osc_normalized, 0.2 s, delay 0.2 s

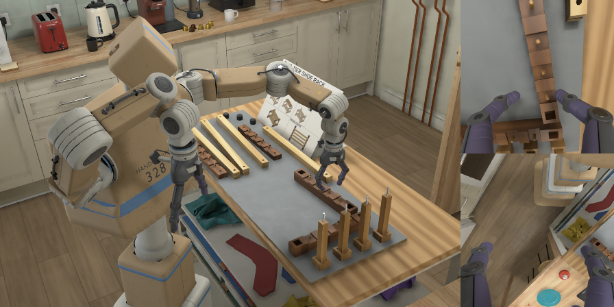R 281 -199 410, 0 0 -100, 0 100 0, 126, tips 0 -74 146, 0 74 147. L 461 428 103, 0 0 -100, 66 75 0, 50, tips 0 34 146, 0 -33 147. Base. Camera 809 -1027 1161, -38 76 -53, 91 42 -5

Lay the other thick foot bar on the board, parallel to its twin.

[0.010, -0.008, -0.002, 0.001, 0.005, 0.000, -1.00, 0.000, 0.000, 0.000, 0.000, 0.000, 0.000, 0.010, -0.005, -0.001, 0.002, 0.003, 0.000, 0.20, 0.000, 0.000, 0.000, 0.000, 0.000, 0.000, 0.076, -0.058, 0.092]
